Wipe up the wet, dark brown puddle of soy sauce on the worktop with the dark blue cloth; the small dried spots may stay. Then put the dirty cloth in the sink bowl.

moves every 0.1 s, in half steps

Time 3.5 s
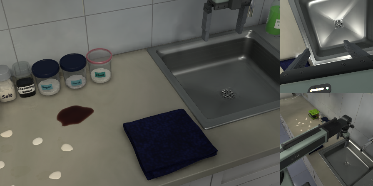C541 R565647489500600499593500537110e577580468

hold
R491500485
R479500464
R465500439
R453500420
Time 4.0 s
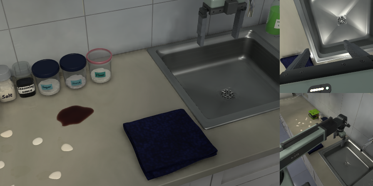C541 R559647480500600500593500537110e574580461

R446500410
R446500408
R446500408
R446500408
R446500408
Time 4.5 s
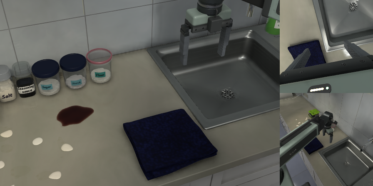C541 R545647455501600500593499537110e562580439

R446500408498498502500
R446500408
R446500408
R446500408
R446500408
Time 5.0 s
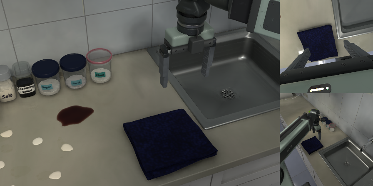C541 R530647430500600500593500538110e551580418

R451500418
R460500435
R474500458
hold
R498500496
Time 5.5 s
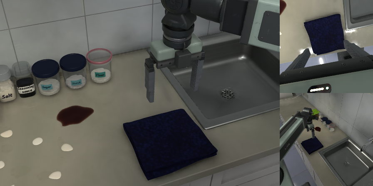C541 R522647418500600500593500538110e544580407

hold
hold
R500504500
R500514500e500516502
R500530500e500530502
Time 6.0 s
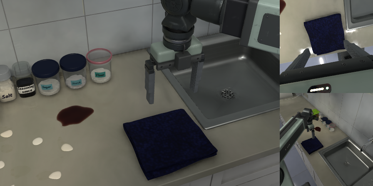C541 R522649418500600500593500538110e544581407

R500544500e498540500
R500554500e498546500
R500560500e498544500
R500556500e498544502
R500556500e498544502
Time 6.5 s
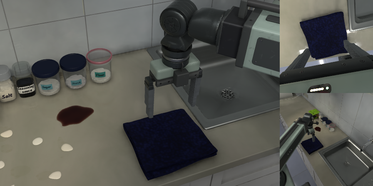C541 R522662418500600500593500538110e544593407

R500558500e500544500
R500556500e500544500
R500558500e500544500
R500556500e500544500
R500548500e500544500
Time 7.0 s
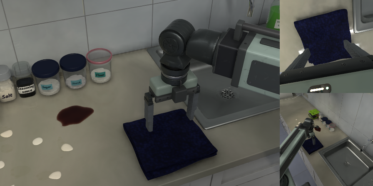C541 R522674418500600500593500538110e544606407

R500536500e500536500
hold
hold
hold
R500504500
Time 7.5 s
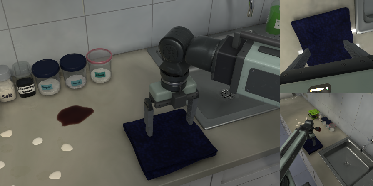C541 R522678418500600500593500538110e544610407

R500518500e500518500
R500534500e500534500
R500548500e500542500
R500556500e500544500
R500558500e498544500
